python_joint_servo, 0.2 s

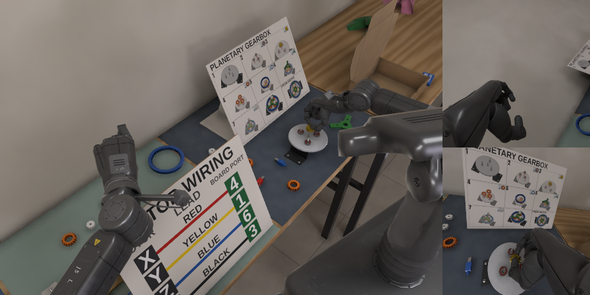R joints 49 69 -51 91 71 -48 41, 538 -397 99, 6 35 -93, 97 -25 -3, 3, tips 18 33 107, 19 56 108, 7 45 63, -10 43 56, -22 42 51. L joints 73 69 -63 131 19 -46 63, 518 204 346, 73 -15 -67, -62 27 -74, 19, tips 16 -23 106, 17 -71 108, 6 -43 74, -10 -40 66, -21 -39 60. Torso joints 298. Base. Camera -81 345 958, 58 -38 -72, -55 -84 0
right.servo_j([0.857, 1.202, -0.899, 1.586, 1.231, -0.836, 0.720])
right.gripper.move(0.003)
right.move_thumb(0.018, 0.033, 0.107)
right.move_index(0.019, 0.056, 0.108)
right.move_middle(0.007, 0.045, 0.063)
right.move_ring(-0.010, 0.043, 0.056)
right.move_little(-0.022, 0.042, 0.051)
left.servo_j([1.270, 1.207, -1.095, 2.280, 0.338, -0.805, 1.100])
left.gripper.move(0.019)
left.move_thumb(0.016, -0.023, 0.106)
left.move_index(0.017, -0.071, 0.108)
left.move_middle(0.006, -0.043, 0.074)
left.move_ring(-0.010, -0.040, 0.066)
left.move_little(-0.021, -0.039, 0.060)
torso.move(0.298)
base.move(0.000, 0.000, 0.000)

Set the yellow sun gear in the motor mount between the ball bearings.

right.servo_j([0.871, 1.209, -0.931, 1.529, 1.388, -0.791, 0.653])
right.gripper.move(0.000)
right.move_thumb(0.018, 0.039, 0.103)
right.move_index(0.020, 0.050, 0.104)
right.move_middle(0.007, 0.044, 0.063)
right.move_ring(-0.011, 0.044, 0.055)
left.servo_j([1.272, 1.207, -1.094, 2.280, 0.341, -0.806, 1.099])
left.move_thumb(0.017, -0.022, 0.107)
left.move_middle(0.006, -0.043, 0.075)
torso.move(0.297)
